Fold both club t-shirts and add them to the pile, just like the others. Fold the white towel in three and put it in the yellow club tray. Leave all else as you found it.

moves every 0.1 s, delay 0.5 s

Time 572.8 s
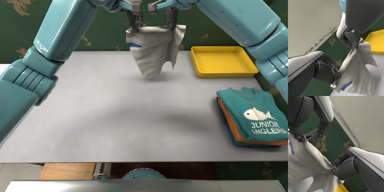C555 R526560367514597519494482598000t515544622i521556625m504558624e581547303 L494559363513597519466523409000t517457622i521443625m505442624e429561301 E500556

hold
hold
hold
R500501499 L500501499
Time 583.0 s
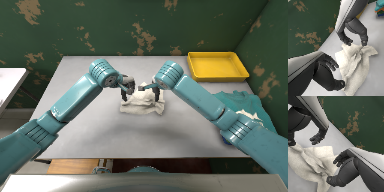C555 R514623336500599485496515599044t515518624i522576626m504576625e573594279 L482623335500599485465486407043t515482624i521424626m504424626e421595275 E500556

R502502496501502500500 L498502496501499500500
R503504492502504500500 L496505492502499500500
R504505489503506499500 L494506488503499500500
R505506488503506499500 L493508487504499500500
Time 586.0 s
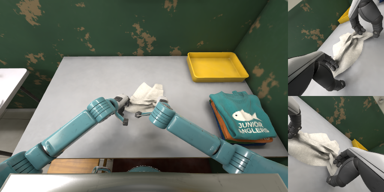C555 R520641323501600504529496596043t515518624i522576626m504575625e575605260 L476643326501600504471504404043t515482624i521425626m504424625e412602254 E500556

R500504500 L500503499
R500504501 Lt501500500
R500505500
R500504500t500501500i499500500 L500504500
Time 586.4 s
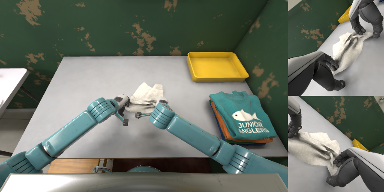C555 R520643323501600504529496596043t515518624i522576626m504575625e575605260 L476643326501600505471505404043t515482624i521425626m504425625e412602253 E500556

Rm501500500 Li499500499
Rt500503500i500498500m501498500 Lt501498500i500502499m500501500
R501503500t501504500i500497500m500499500 L500503499t501496500i500503500
Rt501510499i500493499m500497500 Lt501490499i500506500m500502500
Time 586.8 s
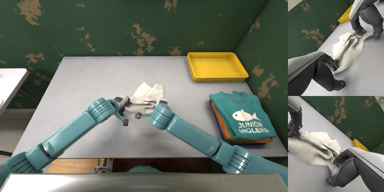C555 R520644323501600504529496596044t515517624i521576626m504575625e575605260 L476644327501600505471505404042t515482624i521425626m504425625e412602254 E500556

Rt502515497i500490498m500496499 Lt501485497i500509498m500504499
Rt501513498m500496499 Lt501488498i500509499m500505500
R500503500m500496499 Lt500491498i500508499m500505500
R500503499t500501500i500498500m500497500 L500503500t499508502i500496502m500500502
R500503499t500497501i500500501 Li500493501
Ri500501501m500499501 L499504499i500491501m500496502
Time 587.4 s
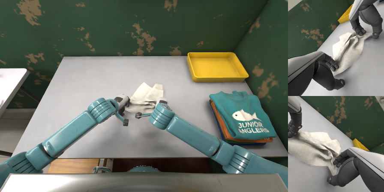C555 R520644323501600504529496596036t515522624i521572625m504573625e575605259 L476644326501600505471505404035t516477624i521428625m504426625e413602253 E500556

R500504500t499496501 L499504499
Rt499496501 Lt500503501i500496501m500496502
R500505499t499496501 Lm500496502
Ri500502501 Lt500501500i500501500m500499501
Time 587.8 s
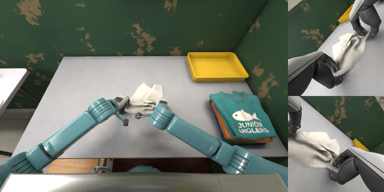C555 R520644323501600505529495596020t516532622i521565624m504569624e575605259 L476644327501600505471505404023t515471623i521433625m504431624e413602253 E500556

Rt500495502 L500504500t500497499i500503499m500501500
Rt499496502m500499501 L500503500t501493499i500506499m500502500
R500504499t500498501i500501500m500501501 Lt501486497i500509498m500504499
Rt500503499i500497499m500499500 Lt502480494i500513497m500506498
Rt500504499i500496499m500498499 Lt501482494i500512497m500506498
Rt500502500i500498500m500499500 L500503499t499509503i500496502m500497502
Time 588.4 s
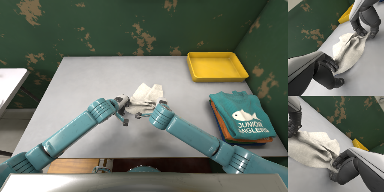C555 R520644324501600505529495596021t516531623i521565625m504568624e575605259 L476644327501600505471505404032t515476624i521428625m504430625e413602254 E500556

Rt500500501 Lt499510504i500495502m500497502
Rt500498501i500501501 L500503500t499507503i500498501m500498502
hold
Rt500499500m500499500 Lt500505501i500498501m500500502
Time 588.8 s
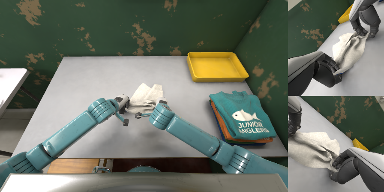C555 R520644323501600505529496596020t515531623i521564624m504567624e575605259 L476644326501600505471505404008t517460620i521438623m504435623e413602253 E500556

Rt500501500i500499500 Lm500499502
R500500501500500500500 L500500500500500500500
Li500497501m500497502
Ri500499500m500499501 Lm500497502
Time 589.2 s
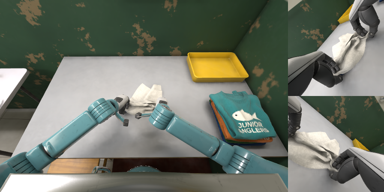C555 R520644324501600505529495596016t515533623i521563625m504566624e575605260 L476644327501600505471505404015t516466623i521437624m504436623e413603253 E500556

Rt500501500i500499500 Li500498501
Rm500499500
R500501500t500500501m500499500 L500502501
Rt500499500
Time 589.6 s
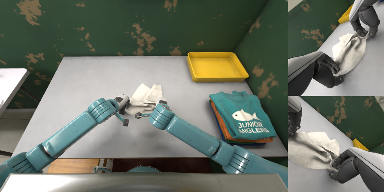C555 R520644324501600505529495596015t516534623i521562625m504565624e575605259 L476643326501600505471505404020t515471624i521436625m504436625e413602253 E500556

R500502500t500498500i500501500 Li501500500m499497502
R500503500t500498500 L500503500
Li500501500
Rt500501500i500499500 Lt500498500i500503499m500500501
R500503500t500504500i500497500m500498500 Lt500496500i499505499m500501500
R500504500t501508498i500494499m500497499 Lt500498500i500502499
Ri500495499 Lt500497499i500503499m500502499
R500503499t501508498i500495499m500497500 Lt500494498i500505499m500503499
Rt500506498i500496499m500498500 Lt501488496i499509498m501505499
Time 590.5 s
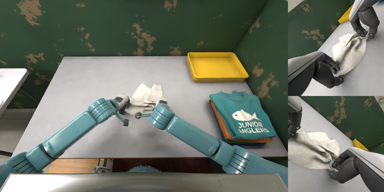C555 R520644324501600505529495596014t515534623i521562624m504564625e575605259 L476643327502600506471506404021t515471624i521435626m504436625e413603253 E500556

R500503499t500508497i500494498m500497500 Lt502482494i499513496m501506499
Rt501513495i499490497m500495499 Lt502481492i499513495m500506498
Rt501515494i499489496 Lt502484493i500512495m500506498
Rt502518492i499487495m500495498 L500503500t502484493
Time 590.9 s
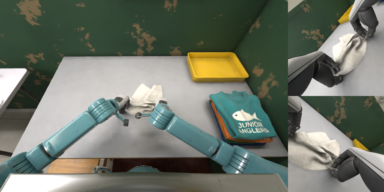C555 R519644324500600505529495596004t516540622i521557624m504561623e575605259 L476644327501600505471506404015t516468624i521438625m504438624e413603253 E500556

Rt502519492i500486494m500494498 Li499513495m500505499
R501504499 Lt501483493i498514495
Rt502519491
Rt502520491i498485494m501494498 L499503500t502482492i500515494m501505498
Lt502481492m501506498
